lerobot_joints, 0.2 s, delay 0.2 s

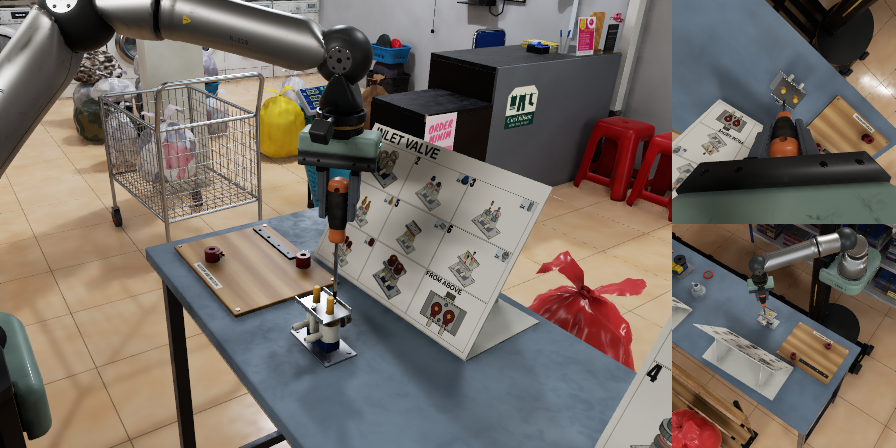R joints 77 39 -56 79 32 79 -87, -166 -530 227, 0 0 -100, 72 69 1, 32. Torso joints 514. Base. Camera -825 -73 582, 74 -51 -43, -56 -83 3
{"j1.pos": 77.3, "j2.pos": 38.8, "j3.pos": -56.0, "j4.pos": 79.0, "j5.pos": 32.1, "j6.pos": 79.1, "j7.pos": -86.9, "grip.pos": 29, "t1.pos": 514.1, "forward.pos": 0.0, "left.pos": 0.0, "turn_left.pos": 0.0}

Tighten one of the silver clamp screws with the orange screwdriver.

{"j1.pos": 83.1, "j2.pos": 34.7, "j3.pos": -44.6, "j4.pos": 79.1, "j5.pos": 24.4, "j6.pos": 76.1, "j7.pos": -134.9, "grip.pos": 24, "t1.pos": 514.4, "forward.pos": -0.1, "left.pos": 0.0, "turn_left.pos": 0.0}
